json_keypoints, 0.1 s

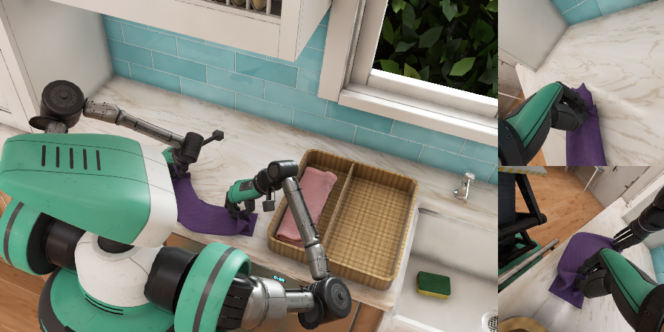R 405 -101 942, 0 0 -100, -21 98 0, 0, tips 15 41 123, 20 57 127, 4 56 125, -13 59 123, -30 59 111. L 480 130 942, -1 0 -100, -47 -89 1, 0, tips 16 -42 123, 25 -55 126, 4 -56 125, -14 -58 123, -30 -60 111. Base. Camera -384 -431 2030, 65 25 -72, 39 -92 2
{"right": {"points": [405.4, -100.8, 1061.7, 407.6, -110.8, 941.7, 403.4, -91.2, 941.6], "thumb": [14.9, 41.5, 122.6], "index": [20.0, 57.1, 126.7], "middle": [3.6, 56.0, 125.5], "ring": [-13.3, 58.7, 123.1], "little": [-29.8, 59.0, 110.8]}, "left": {"points": [481.2, 130.2, 1062.0, 474.9, 120.8, 942.1, 484.2, 138.5, 941.9], "thumb": [15.8, -41.9, 123.0], "index": [24.9, -54.6, 125.9], "middle": [3.7, -56.3, 125.1], "ring": [-13.7, -58.2, 122.6], "little": [-29.8, -59.8, 110.6]}, "base": [0.0, 0.0, 0.000]}

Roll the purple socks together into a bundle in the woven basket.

{"right": {"points": [405.0, -104.9, 1061.6, 412.4, -137.7, 941.7, 398.6, -72.8, 941.5], "thumb": [14.9, 14.1, 124.0], "index": [21.0, 77.4, 125.1], "middle": [4.5, 76.9, 125.3], "ring": [-12.8, 73.1, 121.6], "little": [-28.2, 74.8, 109.6]}, "left": {"points": [483.1, 135.1, 1062.0, 467.1, 106.3, 942.3, 496.6, 162.6, 941.7], "thumb": [14.6, -14.5, 123.9], "index": [20.6, -75.8, 124.9], "middle": [3.8, -75.7, 125.2], "ring": [-12.7, -72.6, 122.1], "little": [-28.9, -76.1, 109.6]}}
